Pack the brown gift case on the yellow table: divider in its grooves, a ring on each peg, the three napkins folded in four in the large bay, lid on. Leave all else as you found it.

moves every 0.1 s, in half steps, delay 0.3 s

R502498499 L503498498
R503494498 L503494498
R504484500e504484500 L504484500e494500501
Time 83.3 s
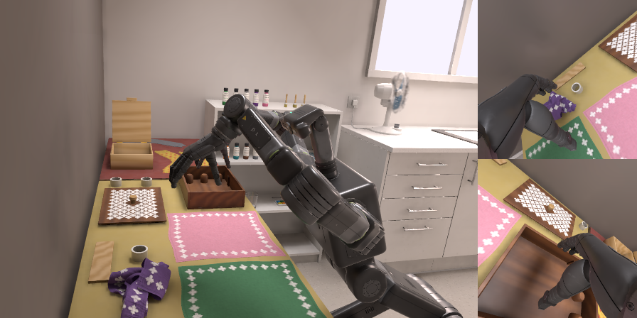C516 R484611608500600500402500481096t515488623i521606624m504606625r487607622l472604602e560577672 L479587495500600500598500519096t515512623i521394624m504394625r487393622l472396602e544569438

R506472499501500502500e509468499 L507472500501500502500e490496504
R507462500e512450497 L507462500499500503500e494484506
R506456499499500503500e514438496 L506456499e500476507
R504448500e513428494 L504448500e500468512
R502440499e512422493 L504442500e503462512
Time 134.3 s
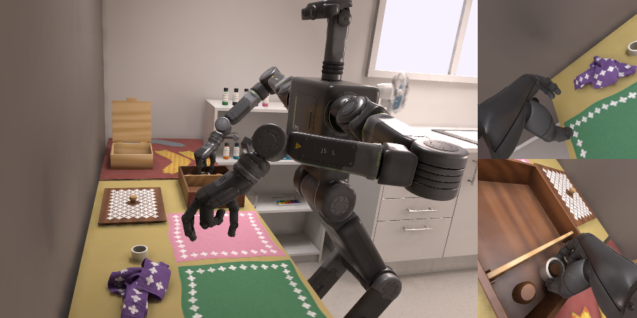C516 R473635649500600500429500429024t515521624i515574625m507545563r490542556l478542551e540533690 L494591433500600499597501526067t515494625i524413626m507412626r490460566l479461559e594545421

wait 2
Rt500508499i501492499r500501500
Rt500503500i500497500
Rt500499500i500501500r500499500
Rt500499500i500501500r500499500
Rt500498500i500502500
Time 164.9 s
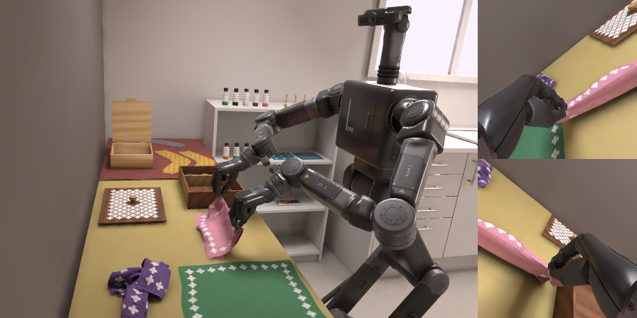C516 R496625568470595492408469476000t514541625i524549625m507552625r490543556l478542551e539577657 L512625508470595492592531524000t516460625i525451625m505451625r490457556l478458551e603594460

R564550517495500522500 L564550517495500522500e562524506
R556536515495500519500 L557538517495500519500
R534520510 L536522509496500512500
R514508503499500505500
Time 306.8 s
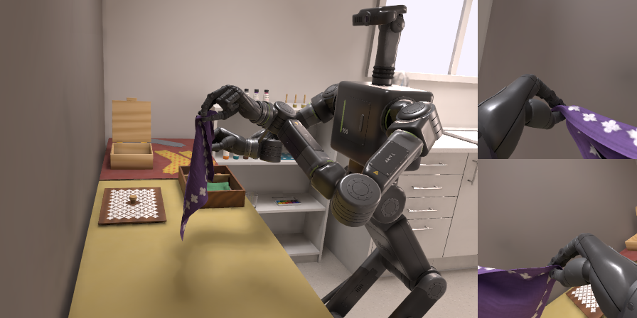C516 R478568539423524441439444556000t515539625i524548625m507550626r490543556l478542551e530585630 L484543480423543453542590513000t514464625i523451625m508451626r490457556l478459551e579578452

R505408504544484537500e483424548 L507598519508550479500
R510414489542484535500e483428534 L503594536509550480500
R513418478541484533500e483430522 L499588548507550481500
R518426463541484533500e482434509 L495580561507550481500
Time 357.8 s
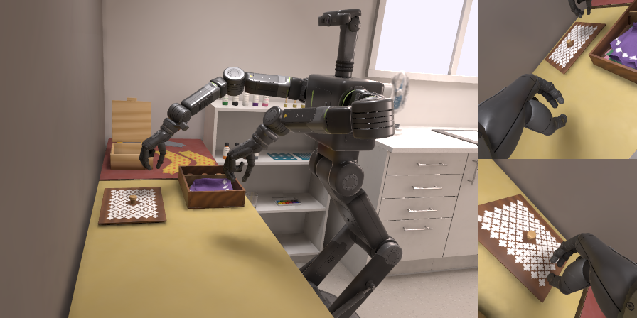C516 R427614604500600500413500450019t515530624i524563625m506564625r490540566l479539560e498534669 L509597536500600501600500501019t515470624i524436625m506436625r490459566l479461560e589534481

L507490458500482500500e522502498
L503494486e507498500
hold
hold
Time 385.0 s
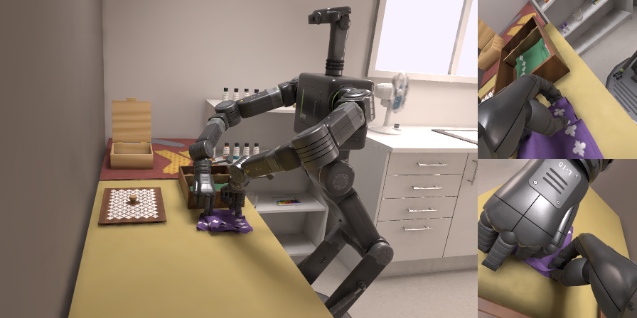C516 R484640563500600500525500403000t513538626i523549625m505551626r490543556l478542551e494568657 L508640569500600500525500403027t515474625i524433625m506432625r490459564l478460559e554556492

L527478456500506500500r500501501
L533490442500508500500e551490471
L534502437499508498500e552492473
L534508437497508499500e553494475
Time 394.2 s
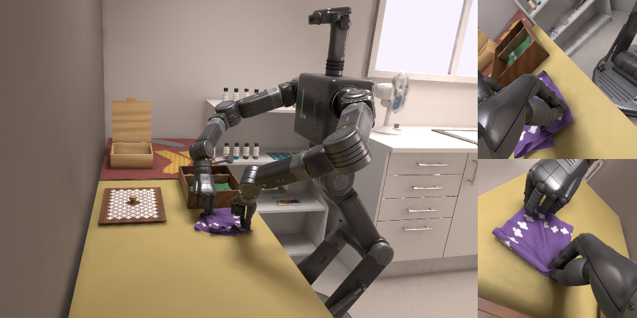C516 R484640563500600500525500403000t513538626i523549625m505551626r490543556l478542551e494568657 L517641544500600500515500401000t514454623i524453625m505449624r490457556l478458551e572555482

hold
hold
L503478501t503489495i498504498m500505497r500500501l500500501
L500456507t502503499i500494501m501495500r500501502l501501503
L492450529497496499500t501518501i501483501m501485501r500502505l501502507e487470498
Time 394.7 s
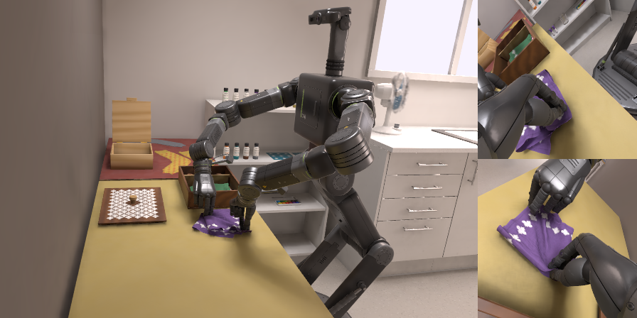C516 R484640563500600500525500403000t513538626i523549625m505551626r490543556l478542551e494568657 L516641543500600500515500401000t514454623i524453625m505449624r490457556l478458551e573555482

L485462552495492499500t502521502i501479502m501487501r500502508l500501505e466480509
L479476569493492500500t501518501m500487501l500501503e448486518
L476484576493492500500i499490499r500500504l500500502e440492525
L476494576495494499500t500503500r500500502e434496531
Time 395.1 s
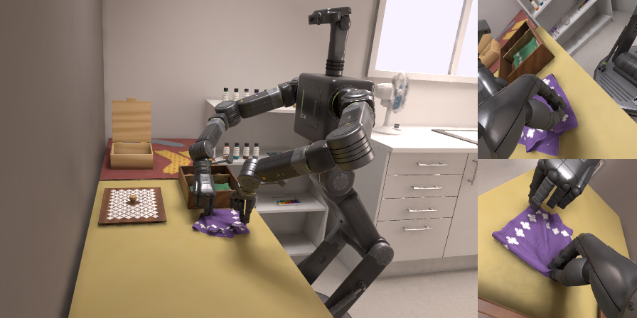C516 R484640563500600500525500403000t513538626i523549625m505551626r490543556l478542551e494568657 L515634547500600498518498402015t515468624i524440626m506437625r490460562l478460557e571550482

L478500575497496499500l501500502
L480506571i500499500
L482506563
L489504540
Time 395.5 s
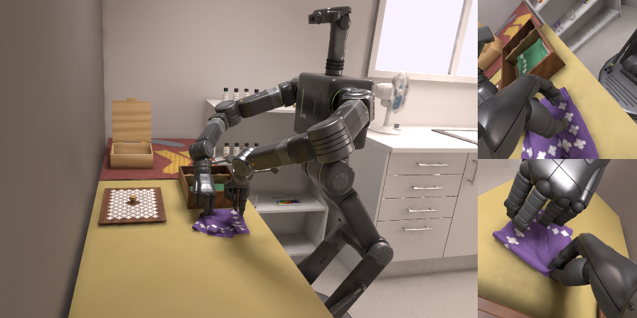C516 R484640563500600500525500403000t513538626i523549625m505551626r490543556l478542551e494568657 L510632561501600495522495403032t515477625i523430625m506430625r490460566l478460559e559550488

hold
L502498503
hold
hold
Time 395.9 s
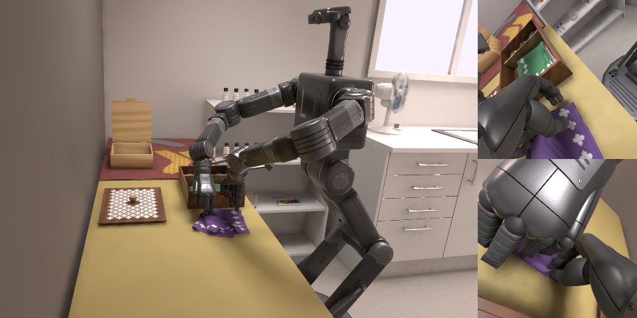C516 R484640563500600500525500403000t513538626i523549625m505551626r490543556l478542551e494568657 L507634569501600495522495403032t515477625i524430625m506430625r490460566l479461559e552552492

hold
L498514492498502501500
L495528484497506499500
L495538484497506499500
L498534492
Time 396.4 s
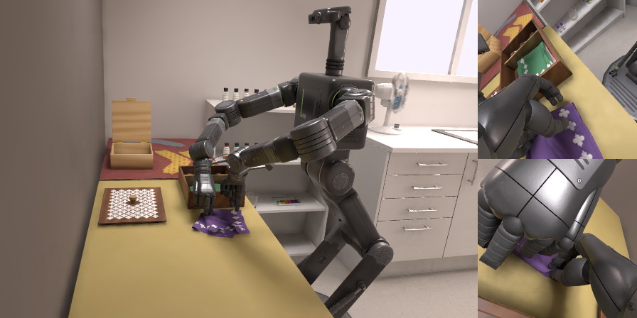C516 R484640563500600500525500403000t513538626i523549625m505551626r490543556l478542551e494567657 L507634569501600495522495403032t515477625i524430625m506430625r490460566l479461559e552552492

L501524497
hold
hold
hold
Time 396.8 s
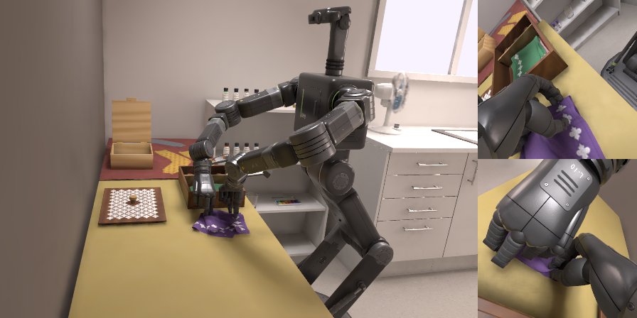C516 R484640563500600500525500403000t513538626i523549625m505551626r490543556l478542551e494568657 L506641566501600494519494402032t515477625i524430625m506430625r490460566l479461559e552556493

L503502498497500499500t500496500i500502500m500502500
L502502496t500494500i500504500m500505500
L503502493t500494500e497494499
L503502493t500495499i500504500m500505500
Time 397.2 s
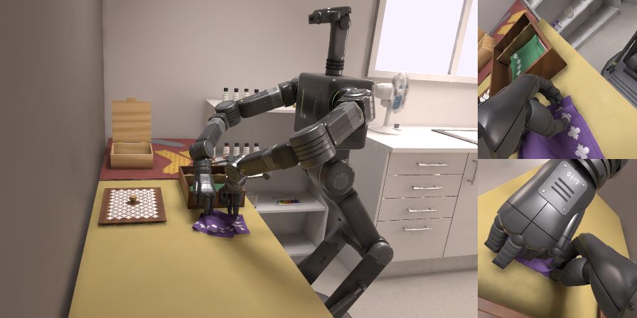C516 R484640563500600500525500403000t513538626i523549625m505551626r490543556l478542551e494568657 L506641566501600494519494402030t515476625i524431625m506431625r490460566l479461559e552556493

L505502492t500495499i500503500m500504500
L505502492t500496500i500503500m500504500
L505502492i500503500m500504500
L505502492t500497500m500504500
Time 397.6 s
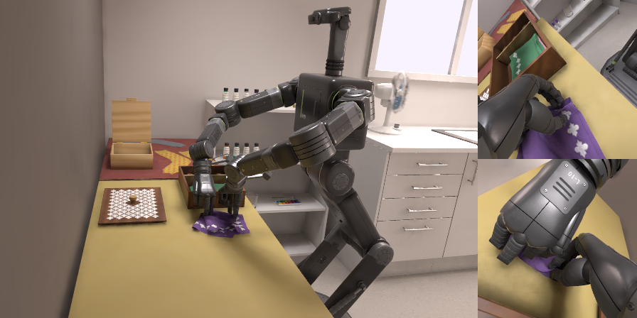C516 R484640563500600500525500403000t513538626i523549625m505551626r490543556l478542551e494568657 L506641565501600493519493402017t515469624i523436625m506437625r490460566l479461559e552555492

L505502492t500496500i500503501m500504500
L503500493t500496500m500504500
L503502493t500496500i500504500m500505500
L503502493t500495500i500505500m500505500
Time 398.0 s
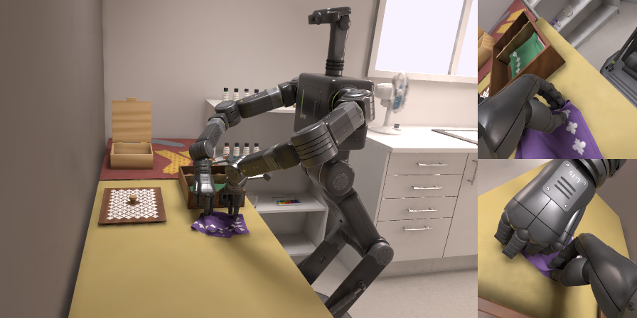C516 R484640563500600500525500403000t513538626i523549625m505551626r490543556l478542551e494568657 L507641564501600493519493402010t515465624i523440625m506441625r490460566l479461559e553555492

L504502495t500495500i500505500m500506500
R501494502 L505498497t500493499i500505500m500501499
R500468500 L504474500t500492499i500506499
R502438499 L504444500500500500500t500492499i500506499
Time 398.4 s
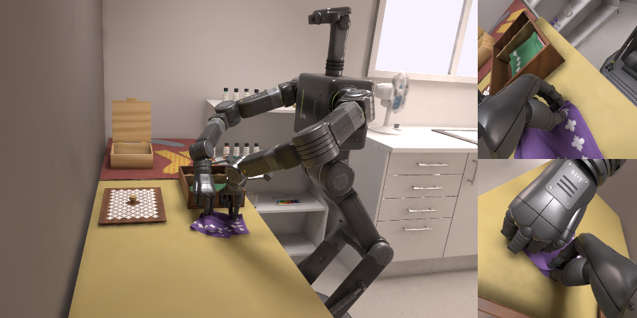C516 R484640563500600500525500403000t513538626i523549625m505551626r490543556l478542551e494568657 L507641562501600493519493402003t515462625i524445626m506445626r490460566l479461559e554555491

R503414493 L503418501503498501500t500494499i500506498e516456481
R505408490 L505410501503496501500t501494498i499503499m500504499
R507406484e486444492 L505408501503496501500t502487495i497506498m500507497r500500498l500500498
R507408484e488444491 L504410500503496501500t503481493i496509497m499510496r500500497
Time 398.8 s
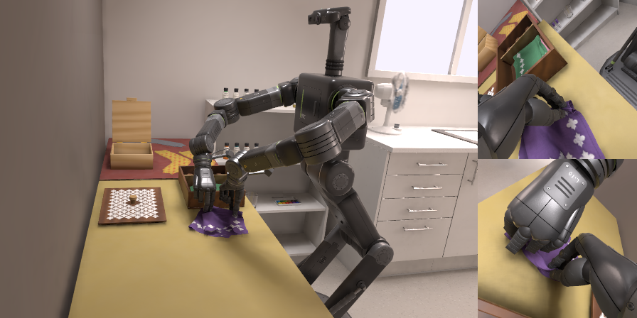C516 R484631562500600499525500403000t513538626i523549625m505551626r490543556l478542551e492563658 L507632562501600494519494402000t514460626i525448626m506443626r490460566l479461559e556550489

R507406484e490446492 L505410497504496500500t503480492i497510496m499510495l501500497
R505408485e493454488 L506410499504496500500r500500497
R505404485e494450487 L505408501504496500500r500500497l501499498
R506408487e495450484 L505410501503496501500r500500497l500500498
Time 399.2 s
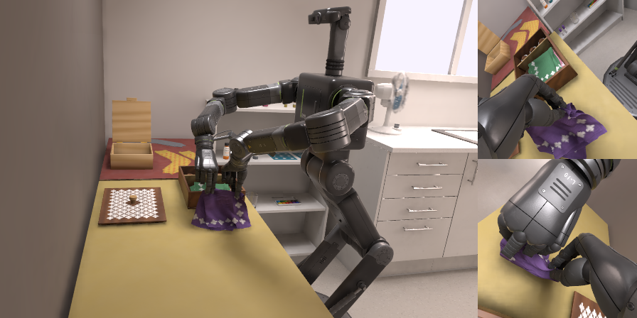C516 R485613559500600500525500403000t513538626i523549625m505551626r490543556l478542551e489552657 L508615561500600496522496403000t513459625i524448626m506444626r490460564l479461557e561542486

R506414487 L504416500503496501500r500500497l500500498
R505428490 L504430500503496501500l500500498
R505454492 L503456501r500499497l500499498
R503478498 Ll500499498
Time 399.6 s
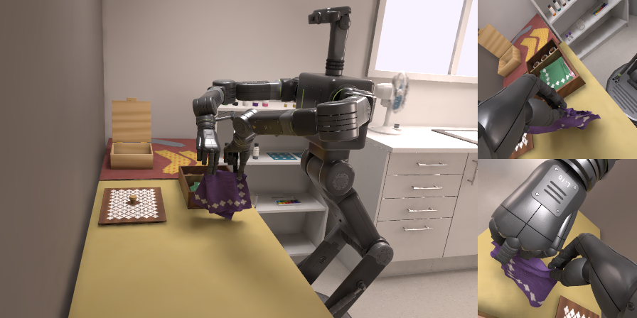C516 R485595556500600500525500403000t513538626i523549625m505551626r490543556l478542551e489542655 L509598561500600499525499403000t513458625i524448626m506444626r490460560l479460554e565535483

hold
Lr500499499l500499499
Ll500499499
Lr500499499
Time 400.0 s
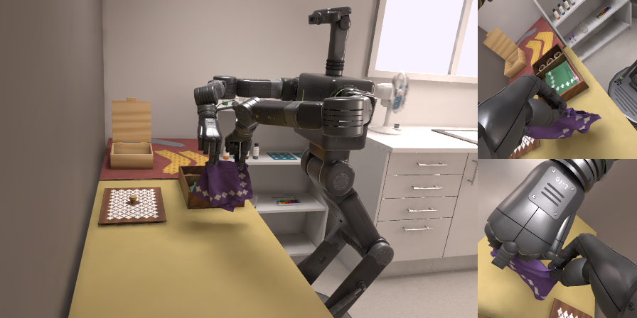C516 R486589554500600500525500403000t513538626i523549625m505551626r490543556l478542551e489540654 L509592561500600500526500403000t513458625i524448626m506444626r490459557l478459552e566534483

Lr500499499
R501498506 Lr500499499
Lr499499499
hold
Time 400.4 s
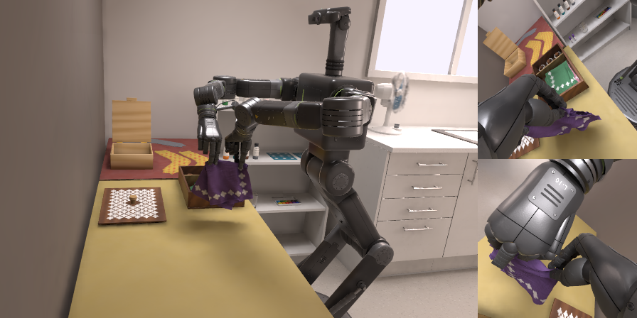C516 R486589554500600500525500403000t513538626i523549625m505551626r490543556l478542551e489540654 L509592561500600500526500403000t513458625i524448626m506444626r490458556l478458551e566534483

hold
hold
hold
hold
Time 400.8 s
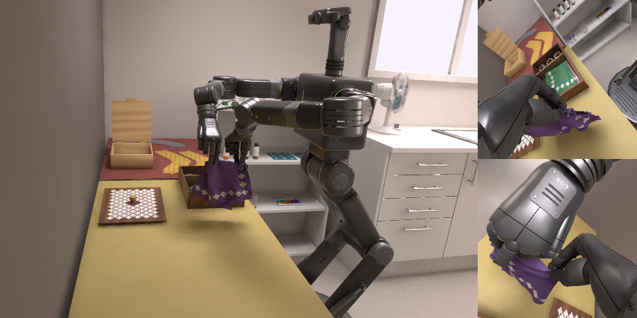C516 R486589555500600500525500403000t513538626i523549625m505551626r490543556l478542551e489540655 L509592561500600500526500403000t513458625i524448626m506444626r489457556l478458551e566534483

hold
hold
hold
hold
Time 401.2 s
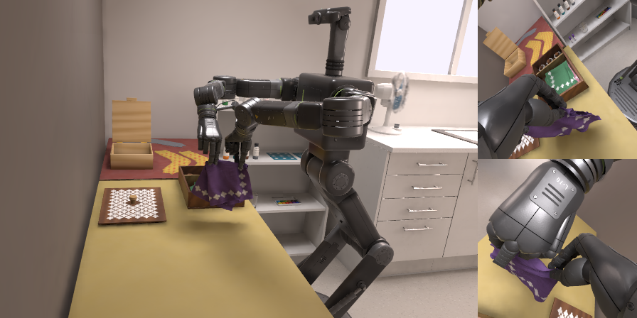C516 R486589555500600500525500403000t513538626i523549625m505551626r490543556l478542551e489540655 L509593561500600500526500403000t513458625i524448626m506444626r489457556l478458551e566534483

hold
R495516522 L493512523
R488534538 L486528542
R485554537 L487548536e460514520
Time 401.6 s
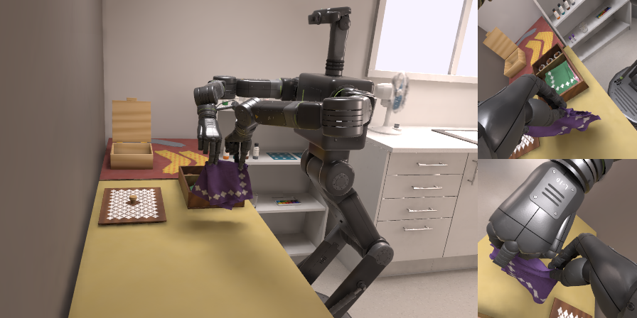C516 R486589555500600500525500403000t513538626i523549625m505551626r490543556l478542551e489540655 L509592561500600500526500403000t513458625i524448626m506444626r489457556l478458551e566534483

R490560518 L493556511e487522506
R500566493 L504560479500502500500e512526493
R507564473500502500500 L510560459501504502500e525528487
R510560459500506500500 L513556445501506502500
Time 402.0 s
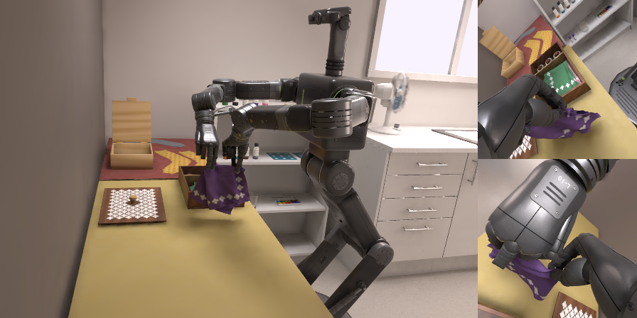C516 R483599560500600499525499403000t513538626i523549625m505551626r490543556l478542551e488545659 L506601566500600499526499403000t513458625i524448626m506444626r489457556l478458551e560536486

R511556453500508500500 L515554444500508500500
R512554451501508502500e515520448 L513552445500508500500
R513556452500508500500 L513552448500508500500
R510556452498508501500 L512552446500508500500
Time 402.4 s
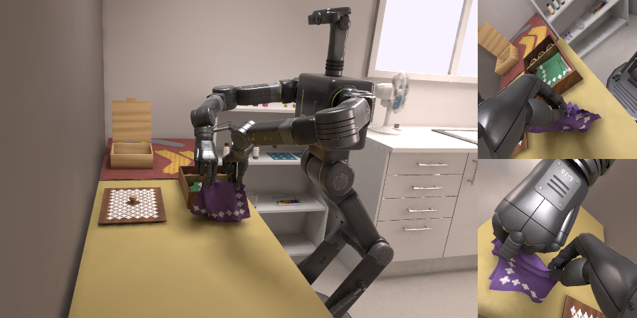C516 R485611553500600500522500402000t513538626i523549625m505551626r490543556l478542551e490552652 L508612556500600500522500403000t513458625i524448626m506444626r489457556l478458551e566542483

R510556452498508501500 L512552443498508501500
R512554451499508503500e531544443 L513554445498508501500
R512554451500508500500e537548442 L513554445500508500500
R512554451500508500500 L513552445500508500500
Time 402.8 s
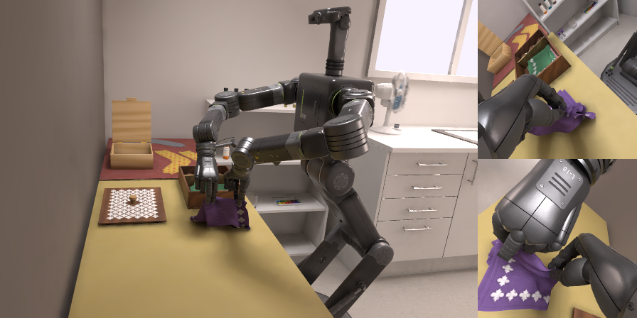C516 R487622543501600500517500401000t513538626i523549625m505551626r490543556l478542551e494558641 L510623546500600500517500401000t513458625i524448626m506444626r489457556l478458551e571547481

R512552451498508501500 L512550443500508500500
R512548451499508503500 L512546446497506499500
R512540458498508501500 L510540452497506499500
R507524473 L507524470
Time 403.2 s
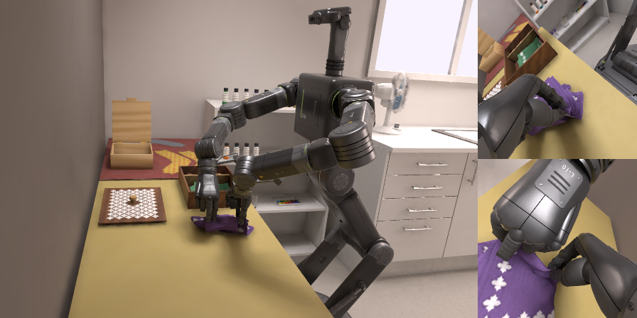C516 R489633533501600500512500401000t513538626i523549625m505551626r490543556l478542551e502566630 L513634534500600500511500401000t513458625i524448626m506444626r489457556l478458551e575551481

R504508491 L504508488500502500500
hold
hold
hold
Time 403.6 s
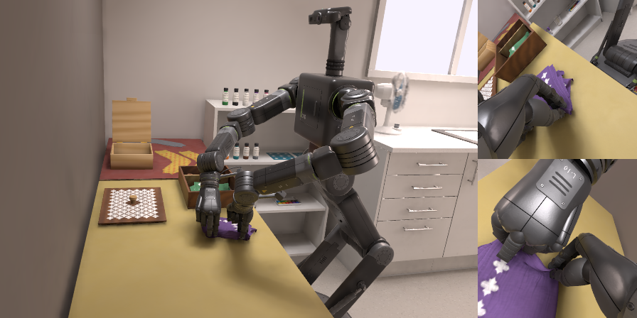C516 R490639526500600500508500400000t513538626i523549625m505551626r490543556l478542551e508569622 L514639527500600500509500400000t513458625i524448626m506444626r489457556l478458551e576554481

hold
Ri497490496 Lt504481493
Rt503514494i499497498m501498497r500499502l500499501 Lt503490495i498503498m500504497r500501502l500501501
Rt502499498i501510501m502509499r500499504l500499503 Lt502505499i500488501m500494499r501502506l501501503
Rt502487499i501519500m501516500r500497507l501498507 Lt502516500i500484500m500488500r501503506l501503506
R502498503t502484500i501519499m500517501r500498507 Lt502519501i500484500m500487501r500501507l501502507
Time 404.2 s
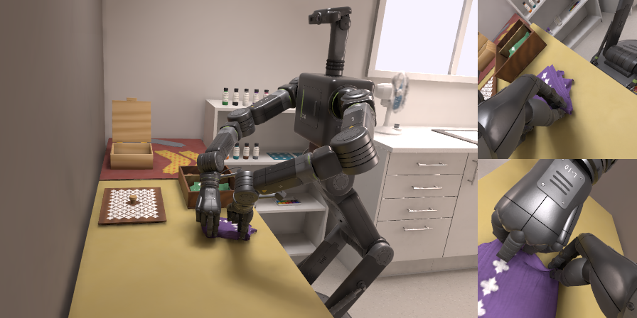C516 R490639526500600500508500400000t513538626i523549625m505551626r490543556l478542551e508569622 L514639527500600500509500400000t513458625i524448626m506444626r489458556l478458551e576554481

Ri500513499m500510500r500499505 Lt500513500i500492499m500492500
Rt500495500i499505500l500500502 Lt500505500m500497500r500499503l500500502
Ri499501500r500500502 Ll500500501
R501494502t500501500l500500501 L500492504r500500501
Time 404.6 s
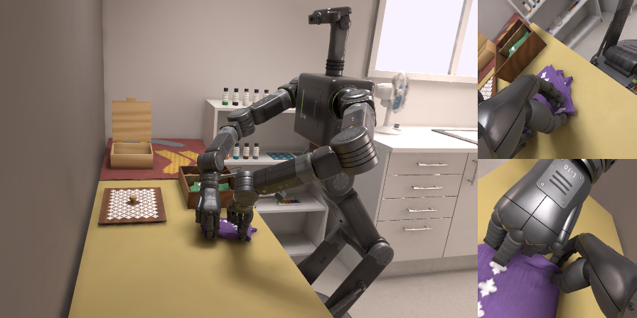C516 R490639527500600500508500400027t515526624i524567625m506568625r490540564l479539558e508569622 L514640527500600500509500400027t515474625i524432626m506431625r490460564l479461558e576554481

R501472502t500501500i500499500m500500501 L500470504e504482495
R500450507 L499446510e507472493
R495446526500494500500 L495446531498496501500e500472496
R491462547500490500500 L492464559497490499500
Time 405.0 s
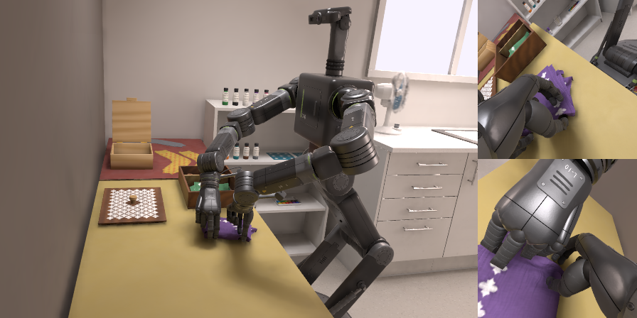C516 R490639527500600500508500400031t515524624i523570625m506570625r490540566l479539559e507569622 L514639527500600500509500400031t515476624i524431625m506430625r490460566l478461559e576553481

R484480566500486500500 L486482581497486499500
R480492575500484500500 L484492589496486500500
R480504578502486499500e475502562 L484502589496488500500
R484512578502488499500e479504562 L485512587497490499500
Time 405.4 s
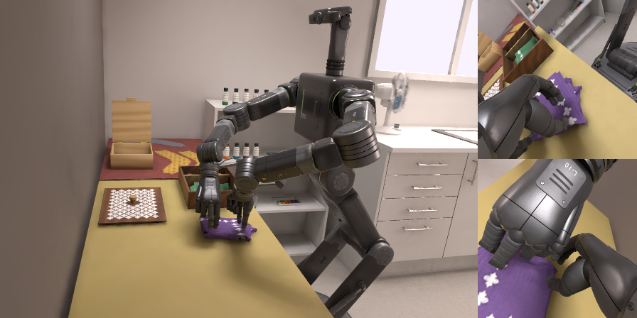C516 R489631532500600500512500401030t515524624i523569625m506570626r490540566l479539559e500565632 L513631534500600499513499401031t515476624i524431625m506430625r490460566l478461559e574549481

R485520568e487508555 L487520578
R488522557 L490522565
R495516534 L496516540
L499506517
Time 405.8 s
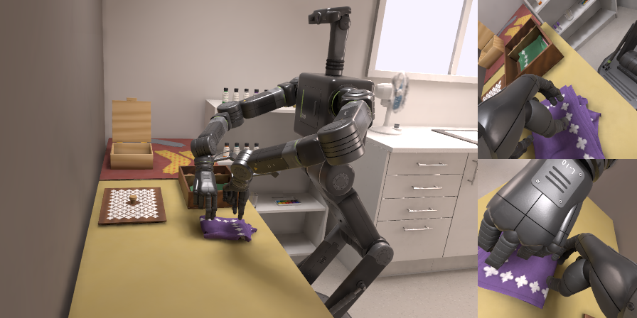C516 R485632547500600500521500402030t515524624i523569625m506570626r490540566l479539559e496566644 L509632551501600496521496402031t515476624i524431625m506430625r490460566l478461559e563550485

R501498502
hold
hold
hold
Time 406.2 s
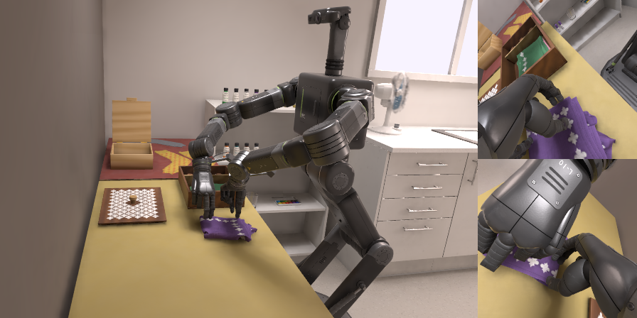C516 R484635553500600500522500402030t515524624i523569625m506570626r490540566l479539559e496567648 L508635558501600496521496402031t515476624i524431625m506430625r490460566l478461559e560552487

hold
hold
R499496503
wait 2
R501498502
hold
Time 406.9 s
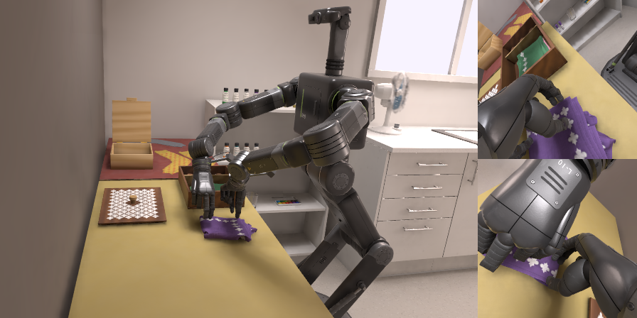C516 R483635553500600500522500402030t515524624i523569625m506570626r490540566l479539559e496567648 L508635558501600497521496402031t515476624i524431625m506430625r490460566l478461559e560552487

R504506502500498500500 L502506503
R504520502500496500500 L504520507500498500500
R504532502 L504530507
R503534501 L504532507
R503524501498498501500 L502526503
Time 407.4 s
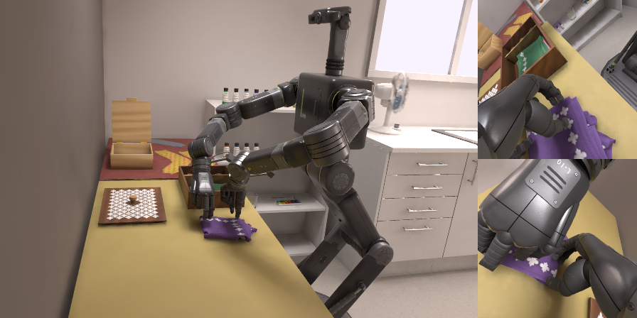C516 R483636553500600501523500403030t515524624i523569625m506570626r490540566l479539559e496568647 L508636558501600497521497402031t515476624i524431625m506430625r490460566l478461559e560553488

R502512503
hold
hold
Lt500499500i499499501
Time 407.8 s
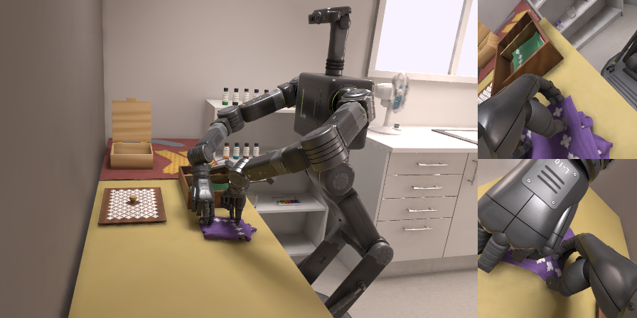C516 R484641552500600500524500403030t515524624i523569625m506569625r490540566l479539559e498571646 L508641559501600497522497402030t515476624i524432625m506431625r490460566l478461559e559556489

Rt500502500i500498500m500497500 Lt500497500i500501501m500501501
Rt500504500i500496500m500495500 Lt500494500i500504501m500504501
Ri500496500m500495500 Li500505500m500504500
Rt500504500i500496500m500495500 L502506499t500495500i500506500m500505500
Rt500504500i500496500m500495500 Lt500495500i500506500m500505500
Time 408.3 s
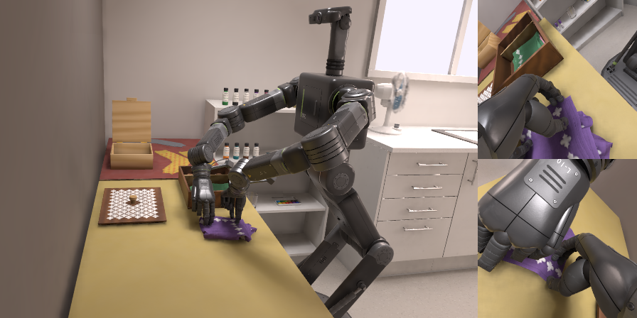C516 R484641552500600500524500403026t515526624i523567625m506567625r490540566l479539559e498571646 L508641559500600497522497402026t515474625i524433626m506433625r490460566l478461559e559556489

Rt500504500i500496500m500495500 Lt500495500i500505500m500504500
Rt500505500i500496500m500494500 Lt500495500i500506500m500505500
Rt500505500i500495500m500494500 Lt500495500i500506500m500505500
Rt500505500i500495500m500494500 Lt500494499i500506499m500505500
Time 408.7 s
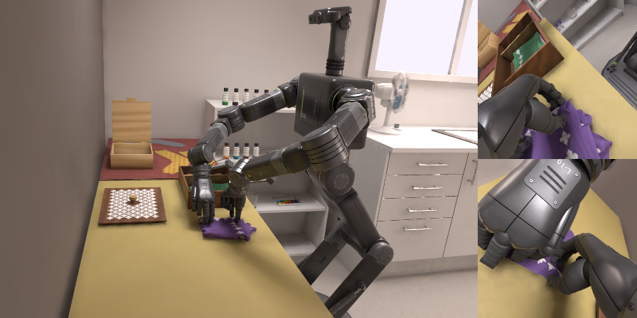C516 R483641552500600500524500403017t515529624i523562625m506561626r490540566l479539559e498571646 L508641559500600497522497402014t515468625i524441626m506439625r490460566l478461559e559556489

Rt500505500i500495500m500494500 Lt501493499i500507499m500505500
Rt500505500i500495500m500494500 Lt501493499m500505500
Rt500506500i500495500m500494500 Lt501494500i499505500m500505500
Rt500502499i500494499m500494499 Lt501499500i499505499m500505500
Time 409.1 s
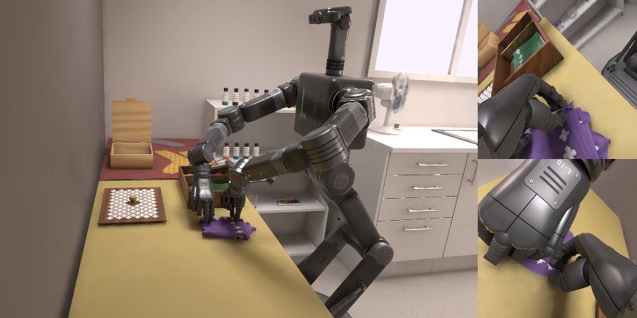C516 R484641552500600500524500403007t515533625i523556625m506554626r490540566l479539559e498571646 L508641559500600497522497402003t514464625i524447625m506445625r490460566l478461559e559556489

Ri500494499 Lm500506500
Ri500494499 Lt501489497m500503498r500500499
R500506504t501509498i499499499m499497498 Lt502482495i498506498m499505497r500500497l501499498
Rt501516496i498497498m499494497r500500497l500500498 Lt503476492i497508497m499507495
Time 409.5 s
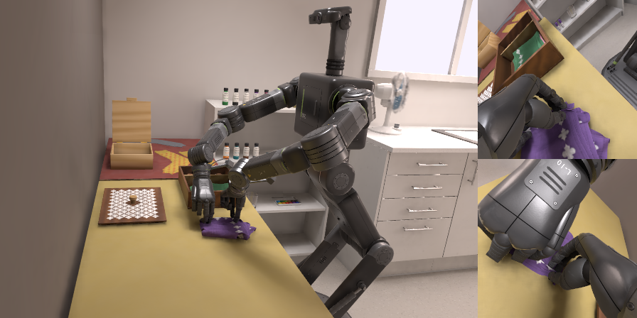C516 R484641552500600500524500403002t515533625i524551625m507549626r490540566l479539559e498571646 L508641559500600497522497402000t514465625i524451625m507449626r490460566l478461559e559556489

Rt502522493i498495497m499492495l501500497 Lr500500497l501500497
Rt503522493i498494497m499491495r500500497 Li497509496m499509495r500500497l500500498
Rr500500497l501501497 Lr500500497l500500498
R500502504t502523492m497490495r500500497 L504502502r500500497l500500498
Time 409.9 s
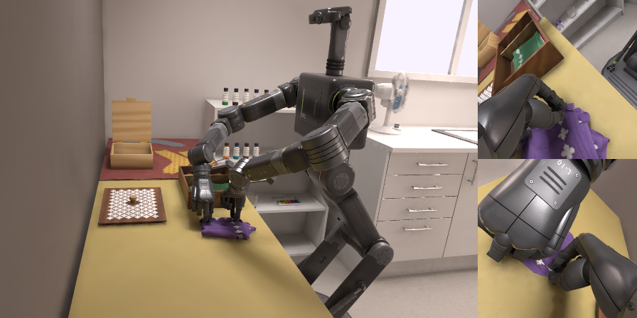C516 R484641552500600500524500403000t514534625i523548625m507548626r490540564l479539558e498571646 L508641559500600497522497402000t514463625i524450626m507448625r490460563l479460557e559556489

R500484504i499494497r500500497l500500498 L504482500500498500500t503477492r500500497l501499498e501484495
R501460502r500500497l500500498 L503460498l500499498
R502438496l500500498e482462504 L503438493503498501500r500499498l500499498
R505430490500498500500r500501498l500501498 L505432490503496501500l500500498
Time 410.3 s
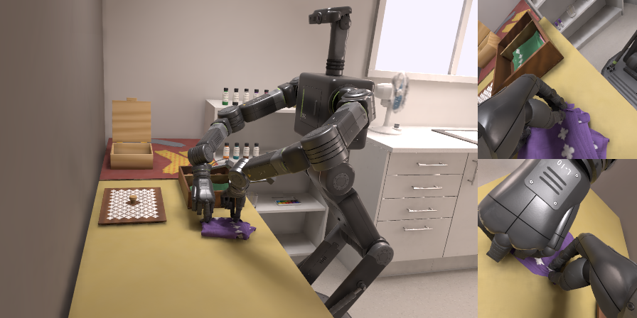C516 R484640552500600500524500403000t515534625i523547625m508549626r490540560l479540555e498571646 L508640559501600497522497403000t514462625i525450625m507448625r490460559l479460554e559555488

R506434487r500501498l500501498 L508436486505496501500r500499498l500499498
R506444487500498500500 L508446486504496500500
R505464492r499501499l500501499 L505466492r499499499
L502484499500498500500r499498499
